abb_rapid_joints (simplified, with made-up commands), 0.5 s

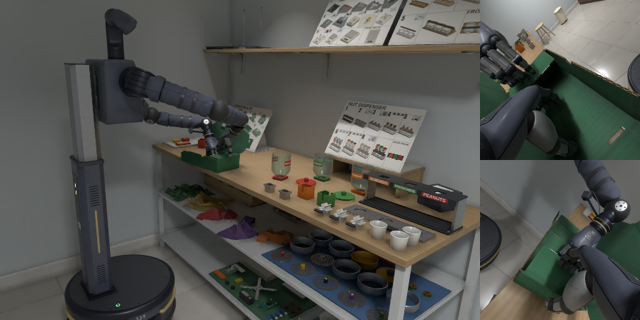R joints 68 30 -86 68 111 -61 -73, 558 -101 872, 0 1 -100, -14 99 1, 64, tips 15 7 124, 21 87 125, 4 86 125, -13 87 121, -28 89 109. L joints 47 12 -52 54 78 -70 -76, 561 36 796, 2 -1 -100, 11 99 0, 75, tips 16 0 124, 21 -91 125, 4 -90 125, -12 -92 122, -27 -94 108. Torso joints 756. Base. Camera -497 -1687 1354, 57 78 -26, 81 -58 2
T_ROB_R: MoveAbsJ [67.5,30.5,-85.8,67.8,111.4,-60.6,-73.5], v10, fine, tool0;
T_ROB_R: g_MoveTo 64.2;
T_ROB_R: Set_thumb [15.2,7.1,124.5];
T_ROB_R: Set_index [21.4,86.5,125.2];
T_ROB_R: Set_middle [4.0,86.2,125.0];
T_ROB_R: Set_ring [-12.7,86.9,121.3];
T_ROB_R: Set_little [-27.6,88.6,109.4];
T_ROB_L: MoveAbsJ [46.5,12.5,-51.6,54.4,77.6,-69.9,-75.5], v10, fine, tool0;
T_ROB_L: g_MoveTo 75.2;
T_ROB_L: Set_thumb [15.8,-0.5,124.4];
T_ROB_L: Set_index [20.8,-91.0,125.1];
T_ROB_L: Set_middle [3.8,-90.4,124.5];
T_ROB_L: Set_ring [-12.2,-92.3,121.9];
T_ROB_L: Set_little [-27.5,-93.7,107.5];
Set_torso [755.7];
Set_base [0.0,0.0,0.0];

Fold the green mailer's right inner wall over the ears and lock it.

T_ROB_R: MoveAbsJ [64.5,28.6,-85.1,63.0,111.0,-60.0,-77.4], v80, fine, tool0;
T_ROB_R: g_MoveTo 65.0;
T_ROB_R: Set_thumb [15.3,7.2,124.5];
T_ROB_R: Set_index [21.1,87.0,125.8];
T_ROB_R: Set_middle [4.0,87.8,126.0];
T_ROB_R: Set_ring [-12.7,86.7,121.3];
T_ROB_R: Set_little [-27.8,89.3,109.3];
T_ROB_L: MoveAbsJ [46.1,11.7,-51.7,51.8,77.8,-69.4,-77.6], v30, fine, tool0;
T_ROB_L: g_MoveTo 72.8;
T_ROB_L: Set_thumb [14.6,-3.4,124.0];
T_ROB_L: Set_index [21.2,-90.8,125.3];
T_ROB_L: Set_middle [4.1,-91.0,125.1];
T_ROB_L: Set_ring [-12.3,-92.1,121.9];
T_ROB_L: Set_little [-27.4,-94.1,107.8];
Set_torso [754.7];
Set_base [-0.1,0.0,0.0];
